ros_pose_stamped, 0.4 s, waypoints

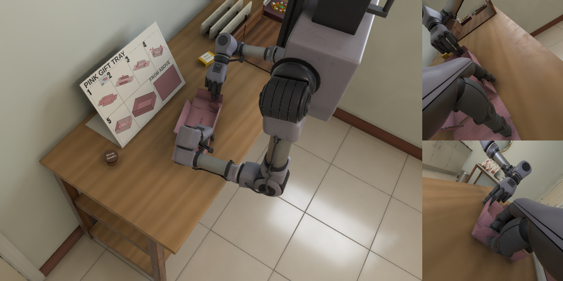R 336 -168 33, -5 34 -94, -13 93 35, 0, tips 15 44 122, 21 55 124, 5 55 124, -11 40 60, -27 38 54. L 278 75 15, -6 -2 -100, 1 100 -2, 90, tips 15 7 125, 25 -96 127, 5 -100 124, -11 -41 61, -27 -38 55. Base. Camera 10 874 1292, 17 -54 -82, -92 -40 7
right_pose: {position: {x: 0.3364, y: -0.1680, z: 0.0333}, orientation: {x: 0.067, y: -0.982, z: -0.175, w: 0.011}}
right_gripper: {position: 0.0000}
right_thumb: {thumb_x: 0.0148, thumb_y: 0.0435, thumb_z: 0.1217}
right_index: {index_x: 0.0211, index_y: 0.0546, index_z: 0.1238}
right_middle: {middle_x: 0.0050, middle_y: 0.0546, middle_z: 0.1236}
right_ring: {ring_x: -0.0114, ring_y: 0.0402, ring_z: 0.0598}
right_little: {little_x: -0.0271, little_y: 0.0376, little_z: 0.0545}
left_pose: {position: {x: 0.2775, y: 0.0751, z: 0.0149}, orientation: {x: -0.007, y: -0.999, z: 0.011, w: 0.031}}
left_gripper: {position: 0.0899}
left_thumb: {thumb_x: 0.0149, thumb_y: 0.0071, thumb_z: 0.1246}
left_index: {index_x: 0.0250, index_y: -0.0961, index_z: 0.1271}
left_middle: {middle_x: 0.0050, middle_y: -0.0996, middle_z: 0.1241}
left_ring: {ring_x: -0.0115, ring_y: -0.0410, ring_z: 0.0609}
left_little: {little_x: -0.0272, little_y: -0.0380, little_z: 0.0554}
base: {forward: 0.0000, left: 0.0000, turn_left: 0.000}

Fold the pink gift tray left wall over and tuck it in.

right_pose: {position: {x: 0.3341, y: -0.1494, z: 0.0658}, orientation: {x: 0.068, y: -0.991, z: -0.114, w: 0.008}}
right_thumb: {thumb_x: 0.0198, thumb_y: 0.0704, thumb_z: 0.1077}
right_index: {index_x: 0.0202, index_y: 0.0414, index_z: 0.1180}
right_middle: {middle_x: 0.0050, middle_y: 0.0394, middle_z: 0.1157}
right_ring: {ring_x: -0.0114, ring_y: 0.0407, ring_z: 0.0580}
right_little: {little_x: -0.0271, little_y: 0.0381, little_z: 0.0528}
left_pose: {position: {x: 0.2762, y: 0.0768, z: 0.0068}, orientation: {x: -0.005, y: -0.999, z: 0.000, w: 0.039}}
left_gripper: {position: 0.0838}
left_thumb: {thumb_x: 0.0149, thumb_y: 0.0021, thumb_z: 0.1256}
left_index: {index_x: 0.0250, index_y: -0.0984, index_z: 0.1261}
left_middle: {middle_x: 0.0050, middle_y: -0.0988, middle_z: 0.1260}
left_ring: {ring_x: -0.0115, ring_y: -0.0410, ring_z: 0.0608}
left_little: {little_x: -0.0272, little_y: -0.0385, little_z: 0.0549}
